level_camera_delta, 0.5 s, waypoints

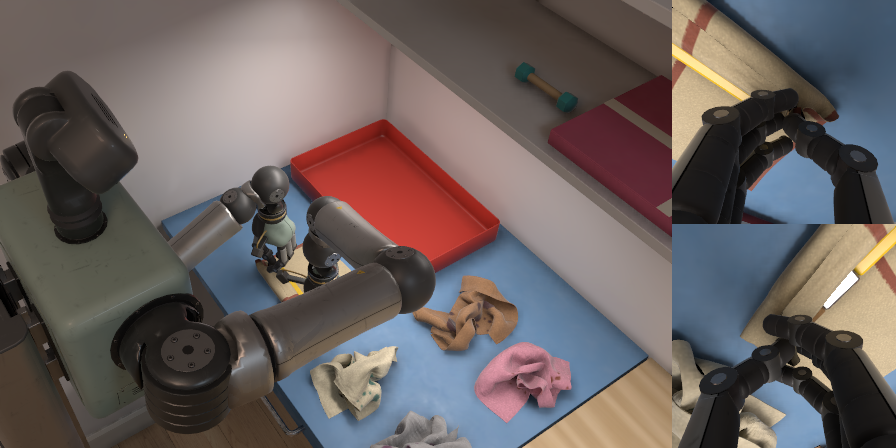R -20 1306 958, -1 100 1, 21 -1 98, 0, tips 0 0 142, 23 -6 142, 0 15 149, -23 -6 142. L -129 1305 1123, -1 100 0, -92 -1 40, 0, tips 0 8 144, 23 1 145, 0 -6 149, -23 2 145. Base. Camera 1349, 0 73 69, 100 -1 0

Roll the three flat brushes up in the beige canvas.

R494491495530510506501t500514491i500500500m500480492r500500500 L493492494506481495501t500495498i500500500m500509496r500500500 B500500500
